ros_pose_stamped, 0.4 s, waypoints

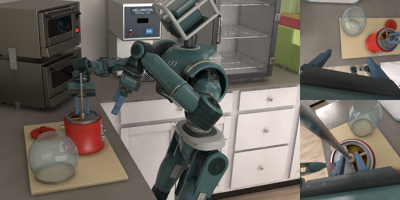R 481 2 1077, 11 63 -76, 98 -18 0, 31. L 401 252 1191, 41 -11 -90, -26 -97 0, 110. Base. Camera 692 1490 1672, -30 -89 -34, -95 31 2
right_pose: {position: {x: 0.4812, y: 0.0024, z: 1.0769}, orientation: {x: -0.721, y: -0.602, z: -0.263, w: 0.221}}
right_gripper: {position: 0.0308}
left_pose: {position: {x: 0.4009, y: 0.2520, z: 1.1908}, orientation: {x: 0.967, y: -0.127, z: 0.217, w: 0.028}}
left_gripper: {position: 0.1100}
base: {forward: 0.0000, left: 0.0000, turn_left: 0.000}

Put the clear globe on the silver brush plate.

right_pose: {position: {x: 0.4785, y: -0.0134, z: 1.1040}, orientation: {x: -0.721, y: -0.603, z: -0.262, w: 0.218}}
right_gripper: {position: 0.0439}
left_pose: {position: {x: 0.4764, y: 0.2324, z: 1.1666}, orientation: {x: 0.968, y: -0.125, z: 0.217, w: 0.028}}
base: {forward: 0.0005, left: 0.0005, turn_left: 0.001}
